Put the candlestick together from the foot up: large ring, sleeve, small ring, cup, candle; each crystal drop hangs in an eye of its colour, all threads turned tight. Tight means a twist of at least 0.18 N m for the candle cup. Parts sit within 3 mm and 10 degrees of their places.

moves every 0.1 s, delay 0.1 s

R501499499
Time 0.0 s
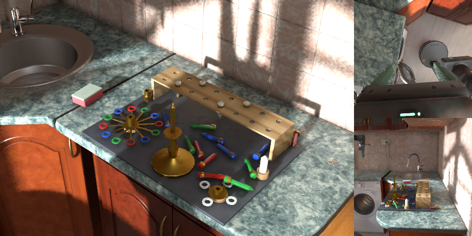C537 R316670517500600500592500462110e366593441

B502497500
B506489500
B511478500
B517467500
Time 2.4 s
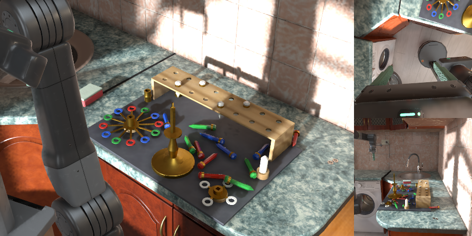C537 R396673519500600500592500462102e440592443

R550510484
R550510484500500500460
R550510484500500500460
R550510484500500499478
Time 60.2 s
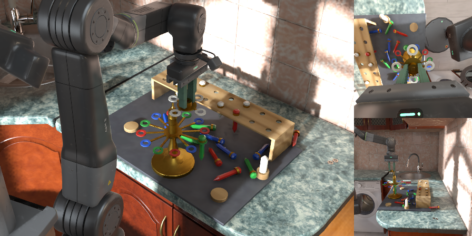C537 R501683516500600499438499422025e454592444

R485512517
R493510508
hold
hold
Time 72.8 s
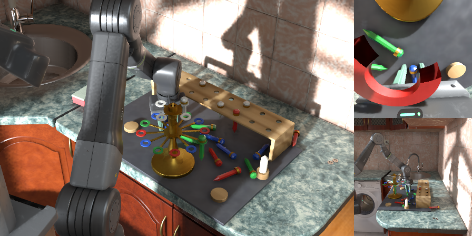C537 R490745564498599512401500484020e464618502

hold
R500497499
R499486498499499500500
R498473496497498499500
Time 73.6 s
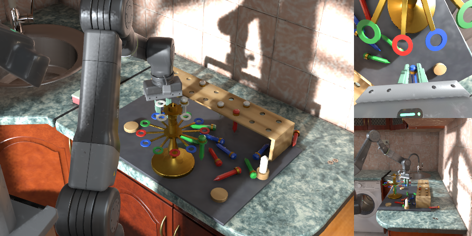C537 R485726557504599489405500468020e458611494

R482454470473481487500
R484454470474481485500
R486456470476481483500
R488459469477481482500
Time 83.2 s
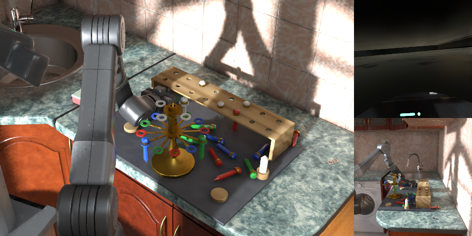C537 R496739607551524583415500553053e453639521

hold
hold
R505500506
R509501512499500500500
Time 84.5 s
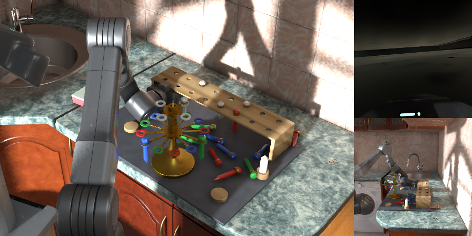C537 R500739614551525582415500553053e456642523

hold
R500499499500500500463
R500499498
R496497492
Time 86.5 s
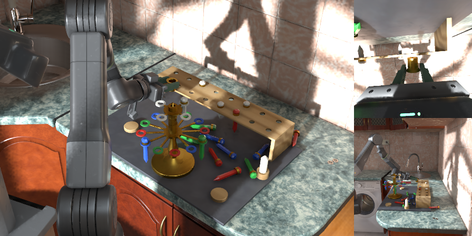C537 R499714590572524565433501574036e451618503

R523498502501507500500
R511503501
R504500499500501500500
R500499498
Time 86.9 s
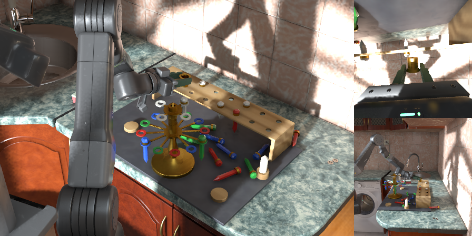C537 R506714591576524560438500578036e453620505

hold
hold
hold
R500501499501500497500
R500503499502501494500
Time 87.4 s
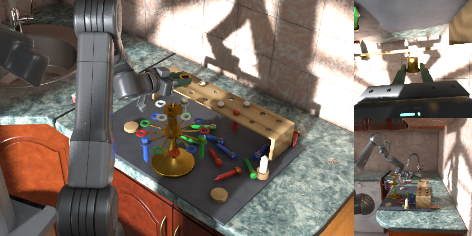C537 R506714591576524560438500578036e453620506

R500507500502501494500
R500508500502500495511
R500506499
hold
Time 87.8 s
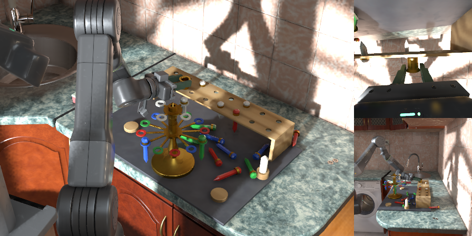C537 R505717591578516560439504579036e452625510

hold
hold
hold
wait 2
R491497491
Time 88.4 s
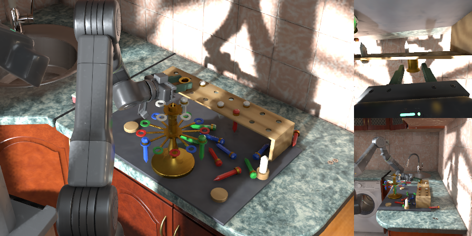C537 R505717591578516560439503579047e452625510

R481492484499499499500
R479477485496494497500
R486465491493488495506
R494465497489485493500
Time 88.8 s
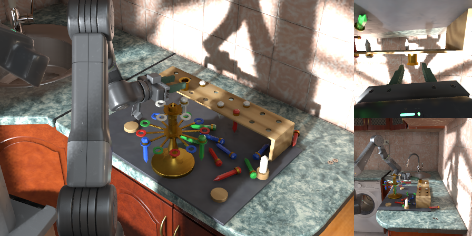C537 R498709586573517566432511572047e449616501

R499472502486483491500
R501478505484480489500
R501483504482478487500
R500487503480477484500
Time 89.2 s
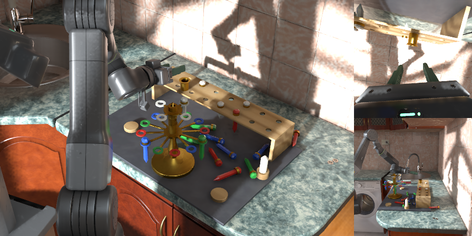C537 R498700588557523579420534549053e453607488

R499489503479475482500
R499490502478473480500
R499491502478472478500
R499492502478470478500
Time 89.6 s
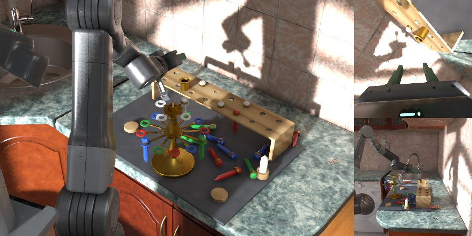C537 R497695590534537587424565501053e458603479

R499494501477468477500
R499494500476466477500
R499495500476464477500
R502497500476463478500
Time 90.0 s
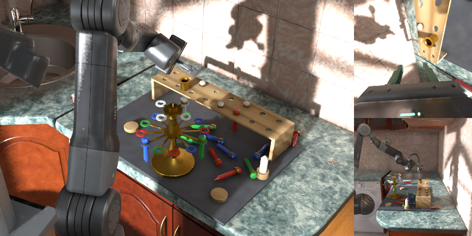C537 R497693590508560580464576447053e461601476

R504499500476464479500
R505501500476465480500
R505504499476465481500
R506506498477467484500
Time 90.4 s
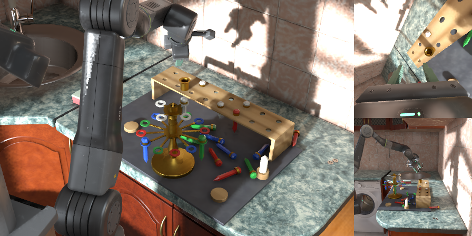C537 R499693591494584554524553419053e465606485

R506507498477470487500
R506508498478474489500
R506508498479477491500
R506508498481480493500
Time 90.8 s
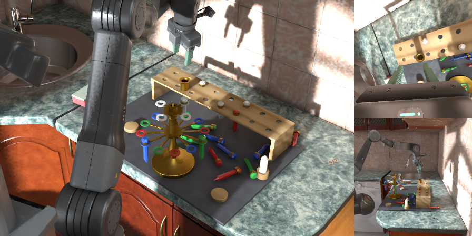C537 R502696591496598520566518427053e467617499

R506510498484484495500
R503517498490492497500
R501525499
R500528498500500500500
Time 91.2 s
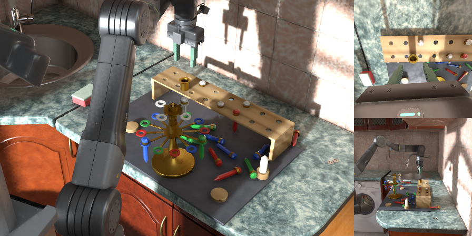C537 R504703591500600500579499439053e468625508

R500525498
R500515499
hold
hold
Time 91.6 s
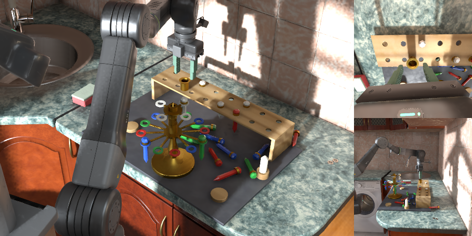C537 R504712591500600500579500439053e468626509

hold
R499507499
R499515499
R499517499
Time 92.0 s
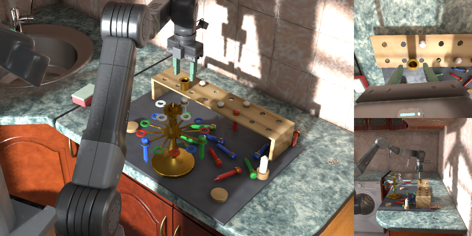C537 R504715591500600500579500439053e468627510

R499514499500499500500
R499508499
R500503499500500500460
R500500499501500500460
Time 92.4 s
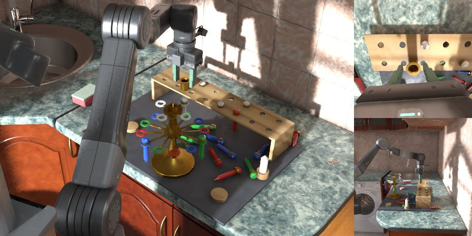C537 R504719591500600500580500439053e468628511

R500500499501500500460
R500499498500500500500
R500499499500500500463
hold
R500497498
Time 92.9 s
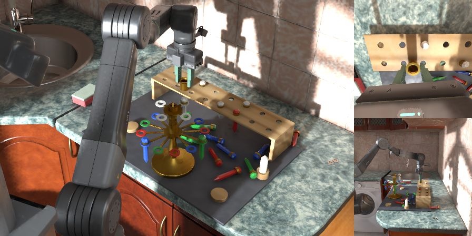C537 R504719591500600500580500439037e468628511

R500486497500498500500
R499474494500493500500
R497470482500478500500
R496472470500463500500
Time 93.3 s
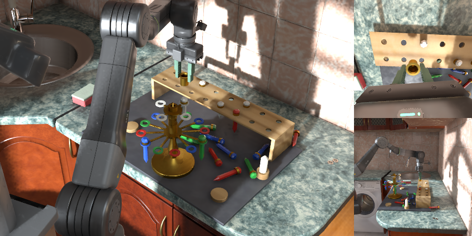C537 R503711587500600500588500453037e467623506

R496476464500455500500
R495480462499452500500
R495482462499451500500
R495482462500451500500
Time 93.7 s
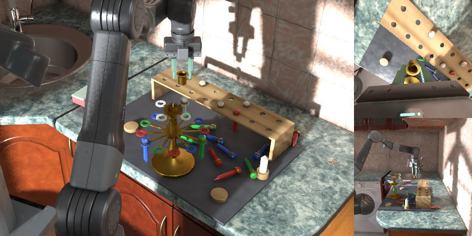C537 R502702571500600500598500521037e465611492

R495482462500451500500
R495482462500451500500
R495482462500450500500
R495483462500450499500
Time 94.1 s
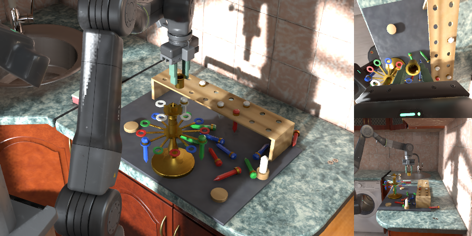C537 R499694555500600501557500582037e462602477

R495483462499451499500
R495482462499451500500
R495482462499451500500
R495482462500451500500
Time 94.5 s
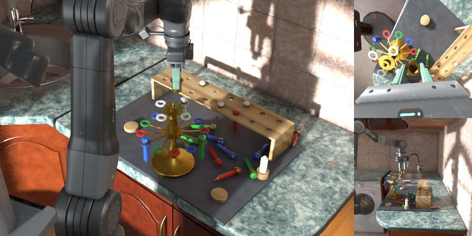C537 R497687539500600500487500599037e458596461

R494483462500451500500
R495485464500453500500
R496494471499462500500
R497503480499474500500
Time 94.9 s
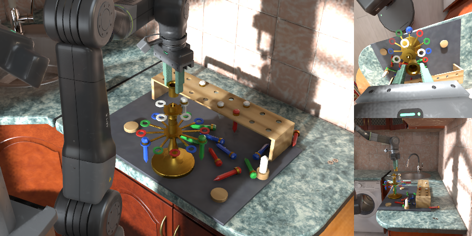C537 R495682524500600500428500570037e454592447

R499505491500487500500
R500501498500496500500
hold
hold
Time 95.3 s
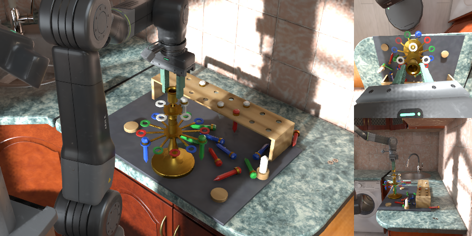C537 R495683522500600500421500561037e454592445

hold
hold
hold
R499500499
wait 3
R500504500
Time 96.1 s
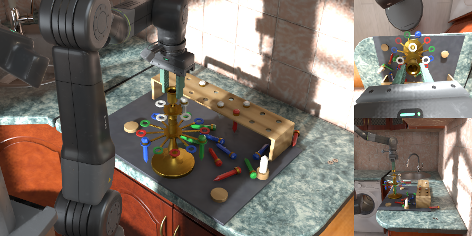C537 R495683522500600500421500561037e454592445

R500508501
R500509501
R500508500
hold
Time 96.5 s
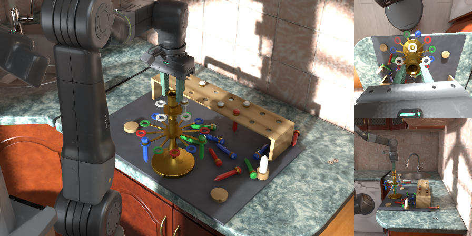C537 R495687522500600500421500561037e455592447

R500501499500503500500
R500501499500522500500
R500501499500543500500
R500501499500553500500
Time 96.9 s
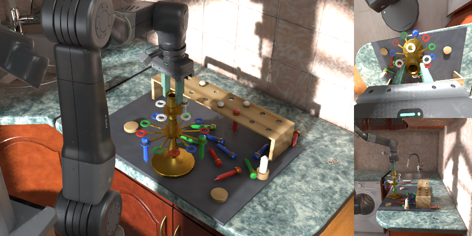C537 R495687522500600500444500583037e455592447

R499501499500554500500
R499501499500555500500
R499501499500555501500
R499501499500555501500
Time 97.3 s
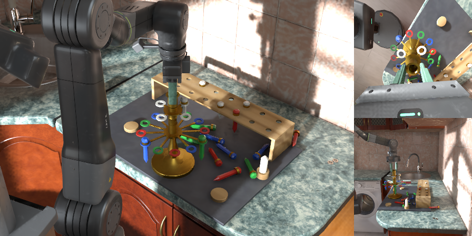C537 R495687522500600500522500598037e455592447

R499501499500555500500
R499501499500555500500
R499501499500554500500
R499501499500554500500
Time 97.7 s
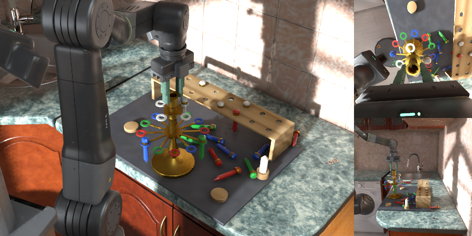C537 R495687522500600500586500552037e455592447

R499501499500555500500
R499501499500555500500
R499500499500555500500
R499500499500555500500
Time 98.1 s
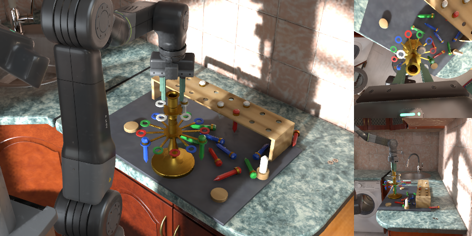C537 R495687522500600500593500463037e455592447

R499500499500555501500
R499500499500554501500
R499500499500554500500
R499500500500554500500
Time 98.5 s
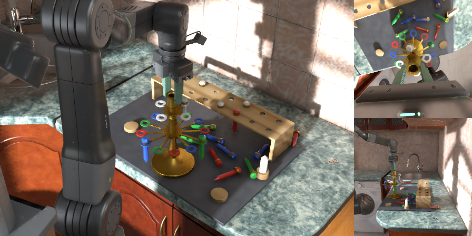C537 R495687522500600500546500411037e454592447

R499500500500554501500
R499500500500554501500
R499500500500554500500
R499500500500554500500
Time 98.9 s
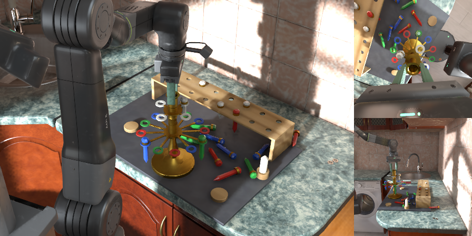C537 R495687522500600501467500406037e455592447

R499500500500554500500
R499500500500554500500
R499500500500554500500
R499500500500554500500
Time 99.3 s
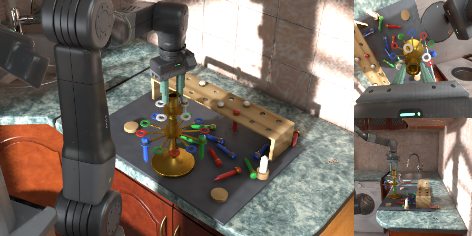C537 R495687522500600501409500459037e455592447

R500500500500551500500
R499500500500532500500
hold
hold
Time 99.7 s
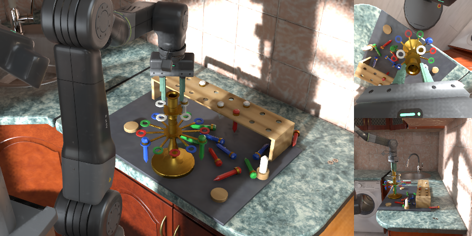C537 R495687522500600500400500507037e455592447

R499500500500500500500
hold
R499500500500500500511
hold
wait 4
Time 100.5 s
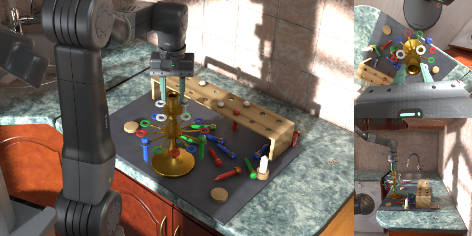C537 R495687522500600500400500507042e455592447

hold
R500500499
R500500499500496500500
R500500499500478500500
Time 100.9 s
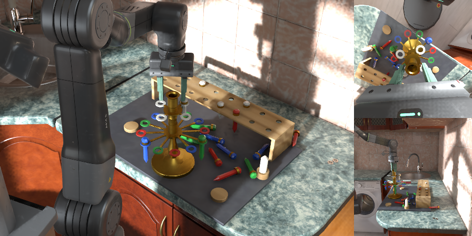C537 R495687522500600500400500505048e455592447

R500500498500458500500
R500500498500450500500
R500499499500448500500
R499499500500448500500
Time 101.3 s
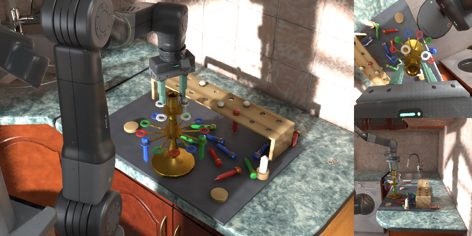C537 R495687522500600500426500432048e454592447

R499500500500448500500
R500500499500448500500
R500500499500448500500
R500499499500448500500
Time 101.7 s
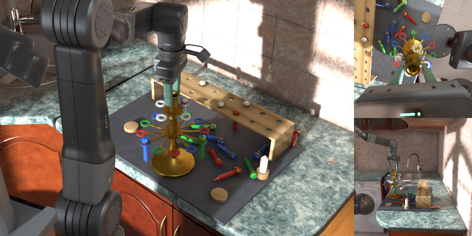C537 R495688522500600500486500401048e454592447

R500499500500448500500
R500500500500448500500
R500500499500448500500
R499500499500448500500
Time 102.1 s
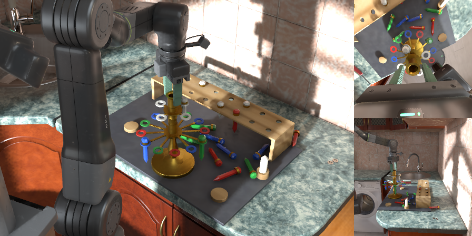C537 R495688522500600500560501420048e455592447

R499500499500448499500
R500500500500448499500
R500499500500448500500
R500499499500448500500
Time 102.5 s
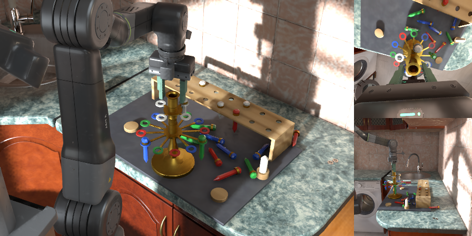C537 R495687522500600500599500486048e455592447

R500500499500448500500
R500500499500448500500
R500500500500448500500
R500499500500448499500
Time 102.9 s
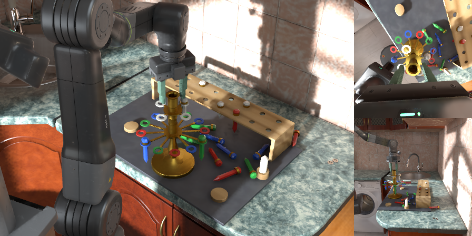C537 R495688522500600500580500560048e455592447

R499499499500448499500
R499500499500447500500
R500500499500447500500
R500500500500448500500
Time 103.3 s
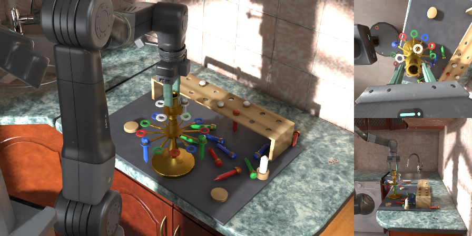C537 R495688522500600500514500599048e455592447

R500499500500448500500
R500499500500448500500
R500500499500452500493
R499500499500470500500
